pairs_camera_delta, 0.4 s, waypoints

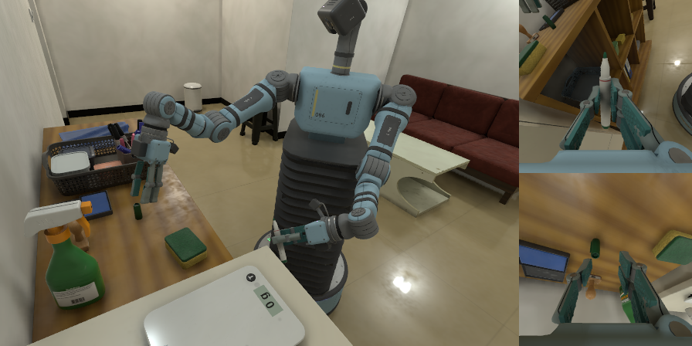R -306 52 722, -25 96 14, 85 28 -45, 44. L 59 186 781, -84 28 46, 49 3 87, 15. Camera 1349, 8 -86 -51

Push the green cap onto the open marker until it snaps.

R: position x=-21 y=-2 z=-2 rotation rx=+0.9 ry=-1.3 rz=+2.3 | L: position x=+0 y=+7 z=-11 rotation rx=+11.9 ry=-4.8 rz=-11.2 grip=-15
